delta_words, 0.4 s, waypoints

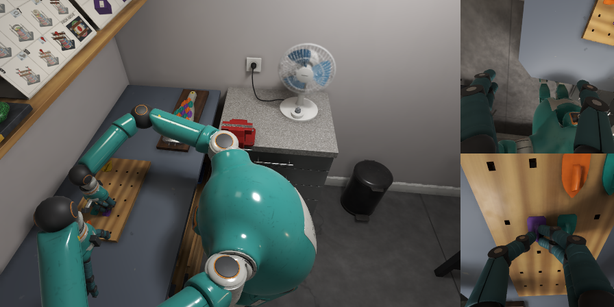R -510 961 620, 1 99 11, -99 -1 14, 1, tips 0 -9 146, 12 9 147, -12 8 147. L -353 719 298, 0 100 0, -2 0 100, 126, tips 0 75 145, 12 -74 147, -12 -74 147. Base. Camera 1002, -1 73 69, 100 2 0

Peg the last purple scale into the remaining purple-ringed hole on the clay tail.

R right 1 up 30 away 4 close 1t500506498i500495498m500496499
